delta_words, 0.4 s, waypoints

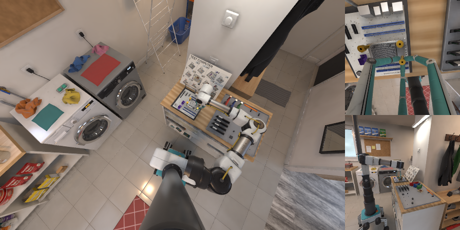R 229 981 448, 0 100 0, 32 0 -95, 15, tips 0 -14 199, 11 6 199, -13 8 199. Base. Camera 1062, 0 93 36, 100 0 0

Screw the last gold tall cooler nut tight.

R left 1 near 1 cw 57 close 15t500512496i484491493m514490494 B500500500
